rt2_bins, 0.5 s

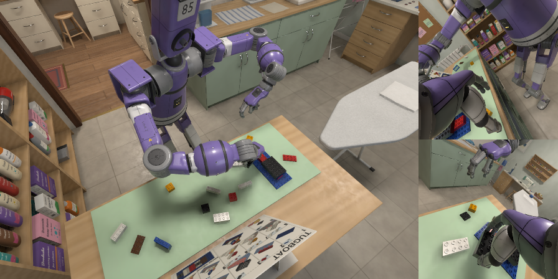R 494 31 951, -1 0 -100, -8 100 0, 58, tips 15 11 125, 24 83 125, 7 83 125, -10 42 56. L 330 226 1000, 0 0 -100, 22 97 0, 78, tips 15 -1 125, 24 -93 125, 6 -93 125, -10 -40 66. Base. Camera 733 -429 1729, -45 42 -79, 71 71 -3

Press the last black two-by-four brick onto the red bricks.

0 145 184 126 128 128 75 142 128 128 128 128 128 128 128 128 128 128 128 128 128 128 128 128 128 128 49 128 128 128 128 128 128 128 128 128 128 128 128 128 128 128
